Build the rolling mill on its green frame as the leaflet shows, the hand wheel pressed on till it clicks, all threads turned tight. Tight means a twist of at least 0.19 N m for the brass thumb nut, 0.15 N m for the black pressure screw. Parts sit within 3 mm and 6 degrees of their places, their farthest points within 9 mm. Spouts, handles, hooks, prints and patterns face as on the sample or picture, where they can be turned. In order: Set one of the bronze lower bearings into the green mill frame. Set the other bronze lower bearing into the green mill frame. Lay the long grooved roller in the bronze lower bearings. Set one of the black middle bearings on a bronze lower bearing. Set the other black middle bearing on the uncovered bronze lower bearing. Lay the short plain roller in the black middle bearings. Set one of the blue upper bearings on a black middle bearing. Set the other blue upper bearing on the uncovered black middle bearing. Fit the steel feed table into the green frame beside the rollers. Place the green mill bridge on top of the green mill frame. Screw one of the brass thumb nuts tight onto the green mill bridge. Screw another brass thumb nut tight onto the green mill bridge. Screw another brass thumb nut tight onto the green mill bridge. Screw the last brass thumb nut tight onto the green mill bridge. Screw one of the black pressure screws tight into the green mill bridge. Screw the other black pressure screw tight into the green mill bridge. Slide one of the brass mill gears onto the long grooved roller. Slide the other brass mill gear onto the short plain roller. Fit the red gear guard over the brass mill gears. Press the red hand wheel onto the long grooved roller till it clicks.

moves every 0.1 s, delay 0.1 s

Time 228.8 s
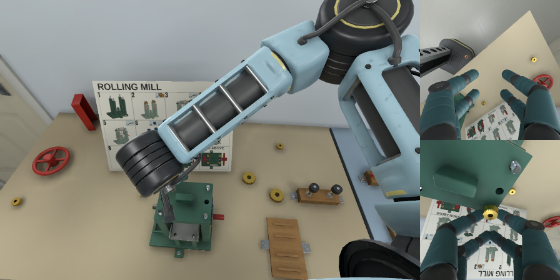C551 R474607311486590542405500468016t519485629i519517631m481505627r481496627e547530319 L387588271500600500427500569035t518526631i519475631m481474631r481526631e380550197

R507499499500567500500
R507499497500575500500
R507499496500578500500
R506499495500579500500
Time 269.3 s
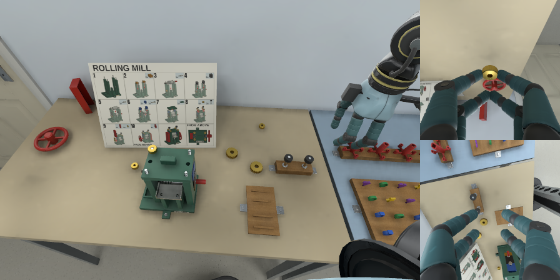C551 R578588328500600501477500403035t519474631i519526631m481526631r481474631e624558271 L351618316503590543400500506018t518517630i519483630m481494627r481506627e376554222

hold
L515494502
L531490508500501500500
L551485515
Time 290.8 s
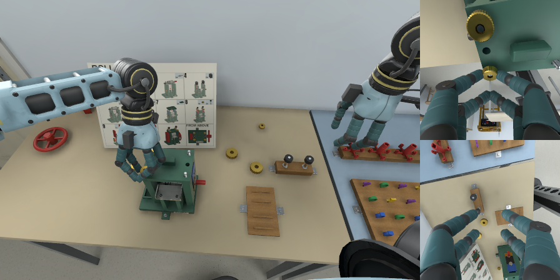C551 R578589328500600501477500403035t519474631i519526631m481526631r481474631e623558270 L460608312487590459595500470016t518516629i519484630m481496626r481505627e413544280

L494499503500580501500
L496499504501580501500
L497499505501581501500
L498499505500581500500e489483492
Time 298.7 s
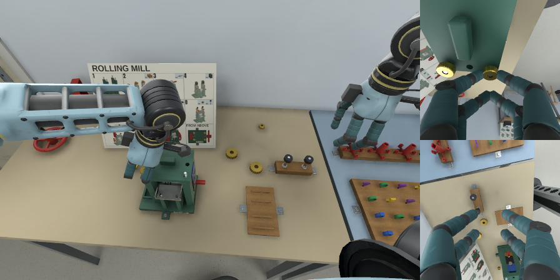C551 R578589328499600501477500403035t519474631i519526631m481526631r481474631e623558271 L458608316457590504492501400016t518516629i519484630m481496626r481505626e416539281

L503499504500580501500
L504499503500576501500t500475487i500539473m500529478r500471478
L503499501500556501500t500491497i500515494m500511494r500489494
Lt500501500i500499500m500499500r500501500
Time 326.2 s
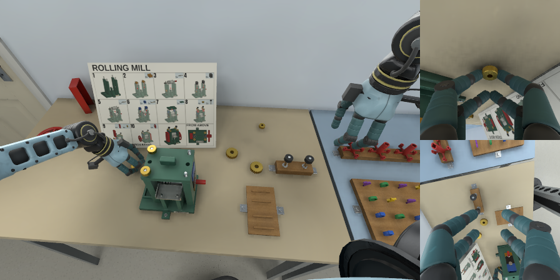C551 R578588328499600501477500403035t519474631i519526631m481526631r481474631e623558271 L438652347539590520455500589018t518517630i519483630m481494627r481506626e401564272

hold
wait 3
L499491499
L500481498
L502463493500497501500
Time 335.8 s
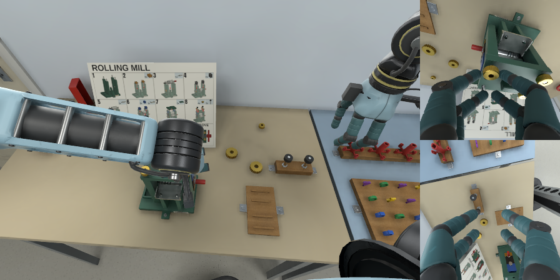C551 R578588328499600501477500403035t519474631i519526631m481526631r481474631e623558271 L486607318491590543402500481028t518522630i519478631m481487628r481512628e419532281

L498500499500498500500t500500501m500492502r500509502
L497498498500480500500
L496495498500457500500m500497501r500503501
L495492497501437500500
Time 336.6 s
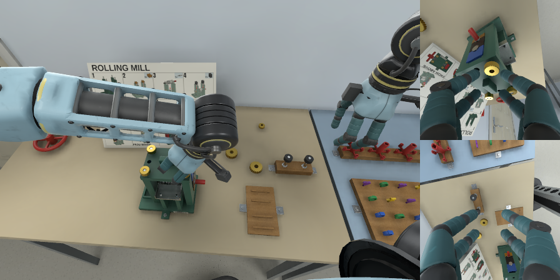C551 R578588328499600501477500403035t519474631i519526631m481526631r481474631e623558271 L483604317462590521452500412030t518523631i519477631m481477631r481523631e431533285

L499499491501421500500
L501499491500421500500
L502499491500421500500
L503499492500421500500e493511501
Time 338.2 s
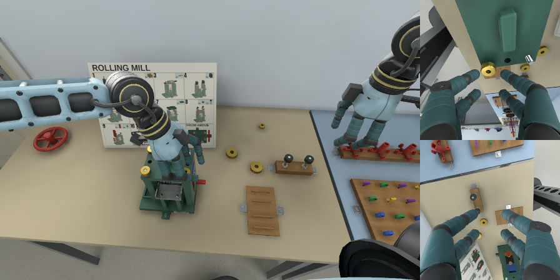C551 R578588328499600501477500403035t519474631i519526631m481526631r481474631e623558271 L490605315541591494516499599030t518523631i519477631m481477631r481523631e408536276

L498502504500425497500
L497504503500427497500
L495506502500428498500e553447494
L495505501500437498500t500489500i500510500m500511500r500490500e540472501
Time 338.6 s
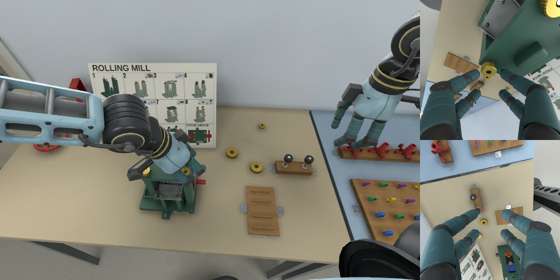C551 R578588328500600501477500403035t519474631i519526631m481526631r481474631e623558271 L490606317533590527439498579030t518523631i519477631m481477631r481523631e412518271

L496503501501458498500t500491497i500511497m500512496r500489497e522491504
Lt500496500i500502500m500503500r500498500
L498500499501491499500t500501499m500504500r500496500
Lm500501502
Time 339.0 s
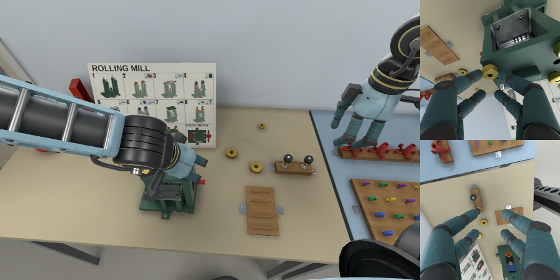C551 R578589328499600501477500403035t519474631i519526631m481526631r481474631e623558271 L488607318519590540411499545021t518518631i519481630m481485630r481516630e422511271

Lm500503501r500497501
Lt500491497i500513496m500511495r500489496
Lt500477490i500533483m500530481r500471482
Lt500467480i500545466m500541464r500459465
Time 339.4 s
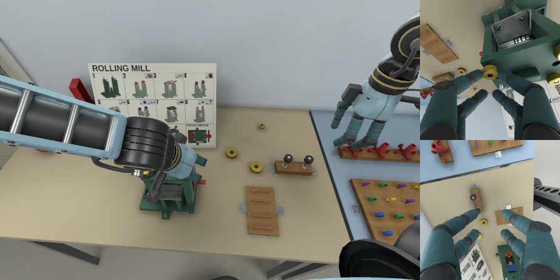C551 R578589328499600501477500403035t519474631i519526631m481526631r481474631e623558271 L488607318518590540410499543019t518517630i519483630m481492629r481509629e422511271

Lt500466479i500546463m500536467r500464467
hold
Li500546462
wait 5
L500499498
hold
hold
L502499497499522500500
L503499496499544500500e467523500
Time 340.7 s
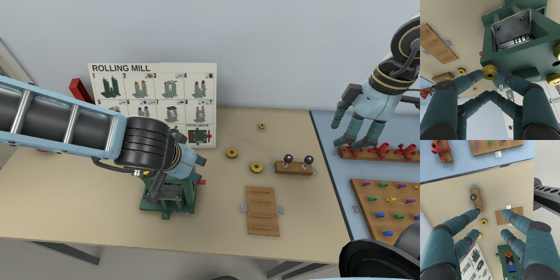C551 R578589328499600501477500403035t519474631i519526631m481526631r481474631e623558271 L488607318519590540410499543016t518516629i519484630m481496626r481505627e422511271

L505499494500562500500e448553504
L503499493501570500500e447569506
L502499492501575499500
L500499492500578499500
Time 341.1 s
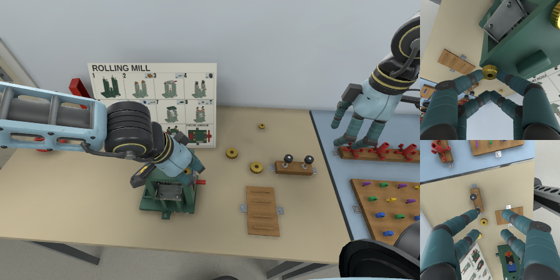C551 R578588328499600501477500403035t519474631i519526631m481526631r481474631e624558271 L490607317535590524445499584016t519516629i519484630m481496626r481505627e410523272

L499499492500580499500
L497499492499580499500
L496499493499581498500
L495499494499581499500
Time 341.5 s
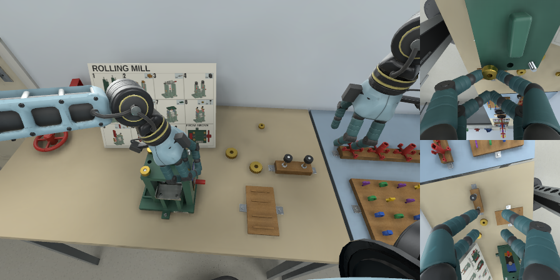C551 R578589328499600501477501403035t519474631i519526631m481526631r481474631e623558271 L490607314540591489527500596016t518515629i519483630m481496626r481505627e407540277

L494499495499581499500
L493499496500580499500e552503520
L492499498500580500500e553496516
L492499500500580500500e551493512
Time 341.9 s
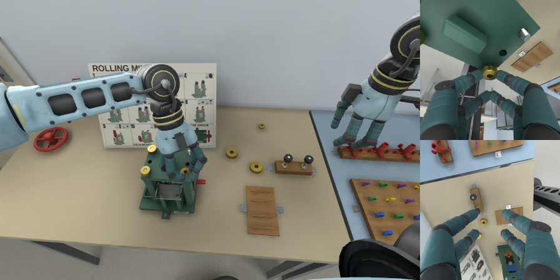C551 R578589328500600501477501403035t519474631i519526631m481526631r481474631e623558271 L488607311518590460591500541016t518515629i519484630m481496626r481505627e420546284

L493499501500580501500
L493499503500580501500
L494499504500580501500
L495499506501581501500
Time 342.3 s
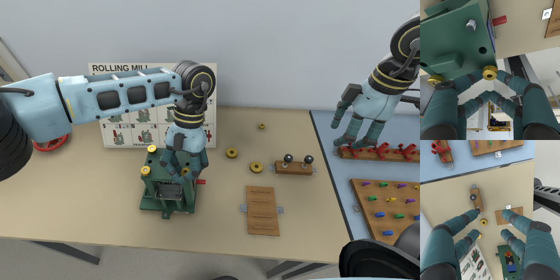C551 R578588328500600501477501403035t519474631i519526631m481526631r481474631e623558271 L485607311482590461590500457016t518515629i519484630m481496626r481505627e435544288

L497499506501581501500
L498499507501581501500
L500499507500580501500
L502499507500580501500
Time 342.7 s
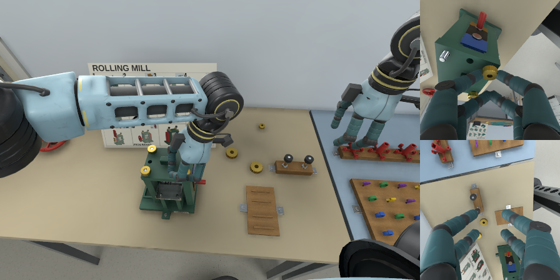C551 R578588328500600501477500403035t519474631i519526631m481526631r481474631e623558271 L483607314458590489525500403016t518516629i519484630m481496626r481505627e438541288

L503499507500580501500e477480493
L505498506501580501500
L506499504501580500500
L507499503501580500500t500470483i500543467m500533472r500467472
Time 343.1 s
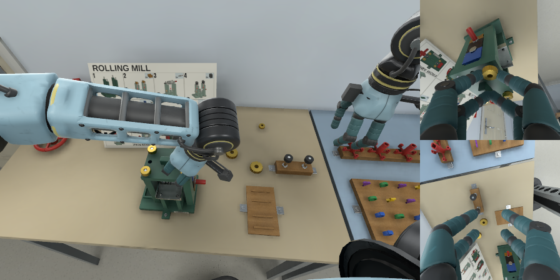C551 R578588328499600501477500403035t519474631i519526631m481526631r481474631e623558271 L483608317464590525442500419016t518516629i519484630m481496626r481505627e432535286

L506498501501563500500t500485494i500523489m500517490r500483490
L505498499501540501500t500501500i500499500m500499500r500501500
Lt500503500i500498500m500498500r500503500
Lt500504500i500496500m500496500r500504500
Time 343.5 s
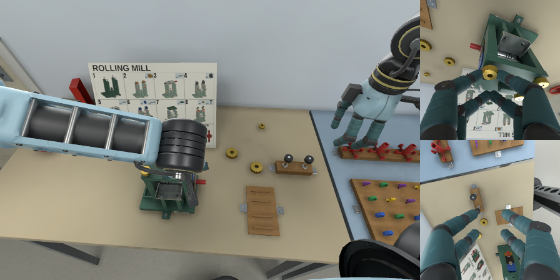C551 R578589328499600501477500403035t519474631i519526631m481526631r481474631e624558271 L486607318490590543403500477018t518517630i519483630m481495627r481506627e421532282

Lt500503500i500496500m500496500r500503500
Li500498500m500497500
L498500499
L498500499500499500500r500501500
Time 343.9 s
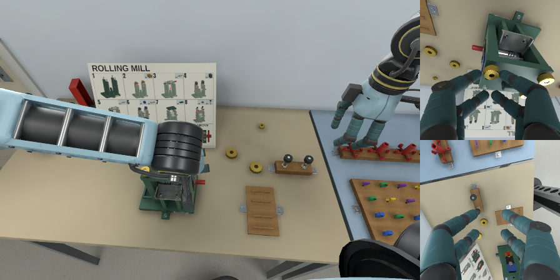C551 R578589328499600501477500403035t519474631i519526631m481526631r481474631e623558271 L486607318492589544401499484027t518522630i519479630m481491627r481510627e419532281

L497498499500482499500t500499500i500499500m500493501r500507501
L496495498500459499500t500500501m500490503r500510503
L495493496500438499500t500501501i500498501m500489503r500510503
L495492495500427500500t500502501r500507503
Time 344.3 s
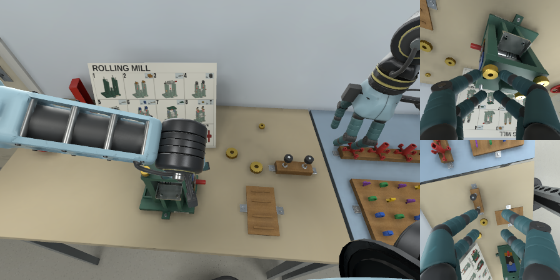C551 R578588328500600501477501403035t519474631i519526631m481526631r481474631e623558271 L485607318486590542405500468027t518521630i519479630m481485628r481515628e422532282

L495493493500423500500m500495501r500505501
L496495492501422500500i500499500m500497501
L497497491501421500500r500502500
L499498491501421501500
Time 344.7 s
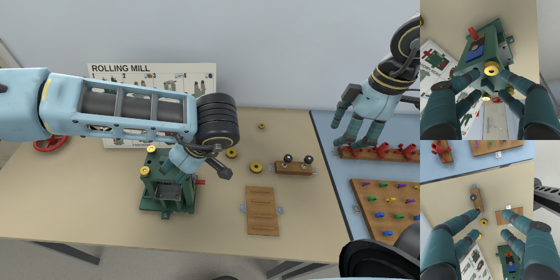C551 R578589328499600501477500403035t519474631i519526631m481526631r481474631e623558271 L483605316461590518458500409030t518523631i519477631m481478630r481522631e433535286

L500499491500421501500
L502500491500421500500
L503500492500422500500e495512501
L504499494500421500500
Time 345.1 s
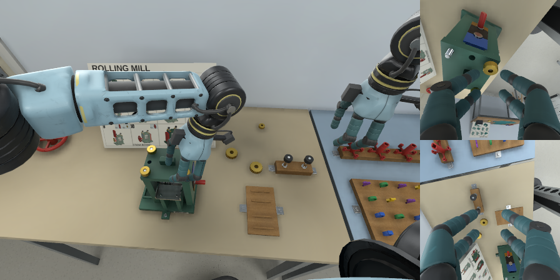C551 R578589328499600501477501403035t519474631i519526631m481526631r481474631e623558271 L483605313460590481543500410030t518523631i519477631m481477631r481523631e438540287

L504499495500421500500
L505499496500421500500
L506499498500421500500
L506500499500421500500
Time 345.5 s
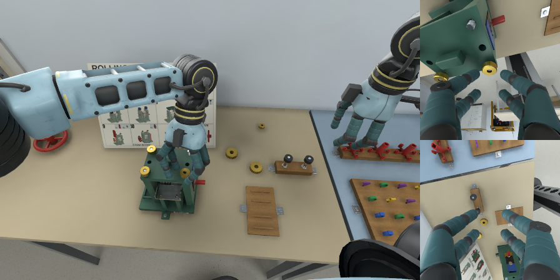C551 R578589328499600501477500403035t519474631i519526631m481526631r481474631e623558271 L485605311489590458597500474030t518523631i519477631m481477631r481523631e432543287

L506499501500421500500e452495484
L505499502500420499500e451490480
L504498503500420499500e453483476
L503498503500420498500
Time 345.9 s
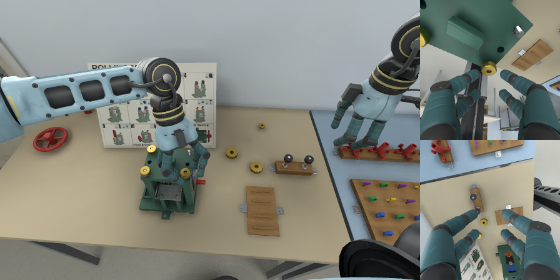C551 R578588328499600501477500403035t519474631i519526631m481526631r481474631e623558271 L489605312524591465582500557031t518523631i519477631m481477631r481523631e417542282

L502498504500421498500
L501499504500421498500
L500500505500423498500
L499502504500425498500
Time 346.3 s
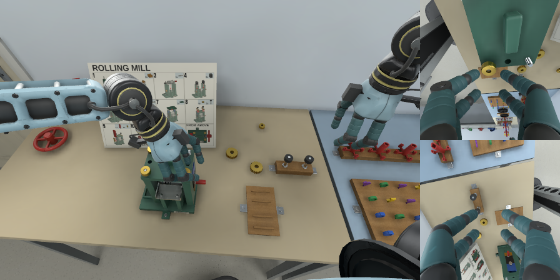C551 R578588328499600501477500403035t519474631i519526631m481526631r481474631e623558271 L490605315542591497509499600031t518523631i519477631m481477631r481523631e406534274

L498504503500427498500
L496506502500427498500e549446495
L495506502500436498500t500490500i500509500m500509500r500491500e540469501
L496503501501456498500t500493498i500510497m500510497r500490497e524488503
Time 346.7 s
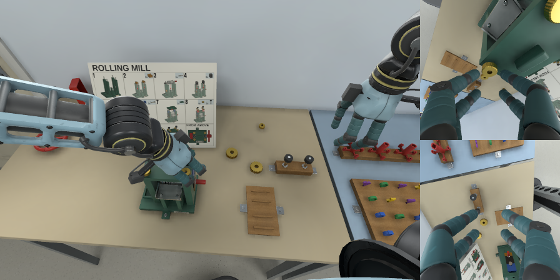C551 R578588328499600501477500403035t519474631i519526631m481526631r481474631e623558271 L489606317531591529434499575031t518523631i519477631m481477631r481523631e415515271

L497501501501476498500t500498500i500502500m500502500r500498500
Li500499501m500504501r500496501
Li500498501m500502501r500498501
hold
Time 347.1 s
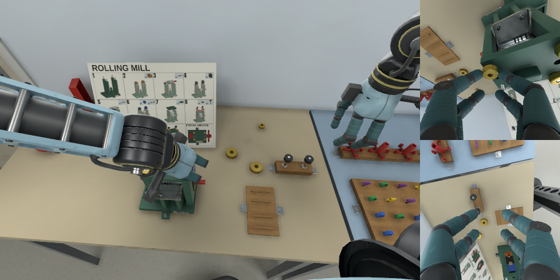C551 R578588328499600501477500403035t519474631i519526631m481526631r481474631e623558271 L488607318520590539411500545022t518519631i519481631m481483630r481517630e421512271

Lt500490497i500514495m500512495r500488495
Lt500476489i500534482m500531482r500469482
Lt500466479i500546465m500542465r500458465
Lt500465478i500547462m500536467r500464467
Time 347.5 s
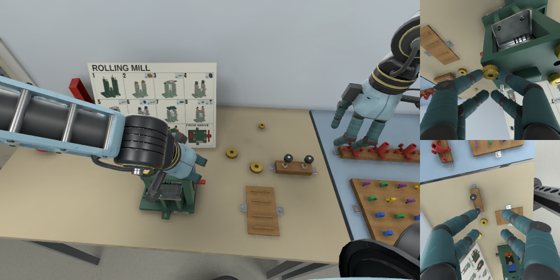C551 R578588328499600501477500403035t519474631i519526631m481526631r481474631e623558271 L488607318519590539410500545017t518517631i519484630m481494627r481506627e421512272

Li500547461m500536467r500464467
Lm500536468r500464468
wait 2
L501499497500521500500
L503499495500544501500e469522500
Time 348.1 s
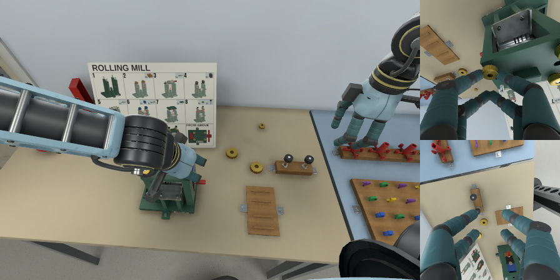C551 R578588328499600501477500403035t519474631i519526631m481526631r481474631e623558271 L488607318520590539411500545016t518516630i519484630m481496627r481505627e421512272

L504499494500562500500e450551503
L503499493501570500500e450567505
L501499493500574499500
L500499492500577499500
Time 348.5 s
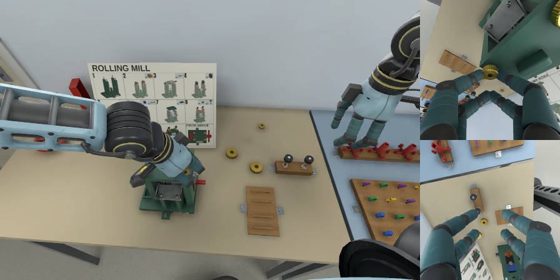C551 R578589328499600501477500403035t519474631i519526631m481526631r481474631e623558271 L490608316536590523447500585016t518516630i519484630m481496627r481505627e409524272

L499499492500579499500
L497499492500581498500
L496499493500581498500
L494499494499581499500
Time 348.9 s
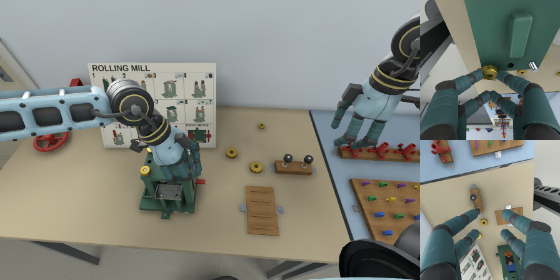C551 R578588328499600501477501403035t519474631i519526631m481526631r481474631e623558271 L490608314540591488528500596016t518516630i519484630m481496627r481505627e407541277

L494499495500580499500
L493499497500580500500e553502520
L493499498500580500500e554495516
L492499500500580500500
